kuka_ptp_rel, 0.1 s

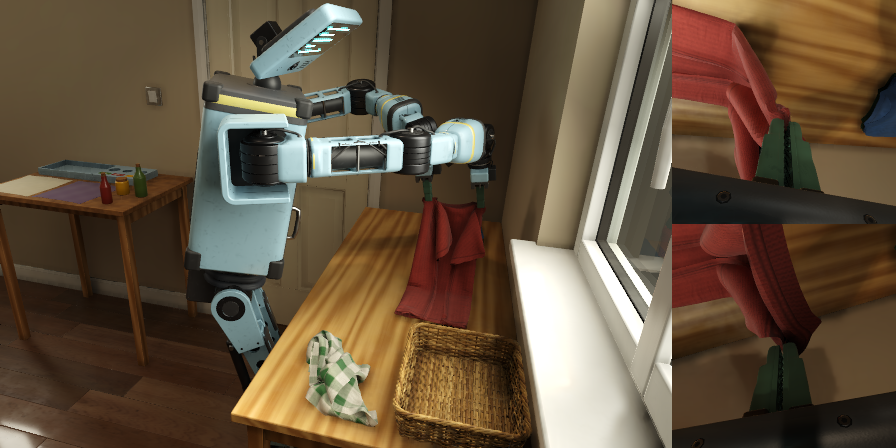R joints 101 -1 -91 41 87 -77 66, 641 -17 1055, 22 9 -97, 39 91 17, 2. L joints 113 15 -106 90 88 -79 50, 504 50 1057, 23 9 -97, 40 90 18, 3. Torso joints 508. Base. Camera 3 -1285 1508, 15 92 -37, 99 -15 3

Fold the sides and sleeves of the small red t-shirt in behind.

R: PTP_REL {A1 -0.57, A2 -0.78, A3 0.16, A4 -1.16, A5 -0.22, A6 0.96, A7 -0.35}
R: GRIP(0.0)
L: PTP_REL {A1 -0.31, A2 0.36, A3 -0.47, A4 0.06, A5 -0.67, A6 0.17, A7 -0.21}
L: GRIP(0.0)
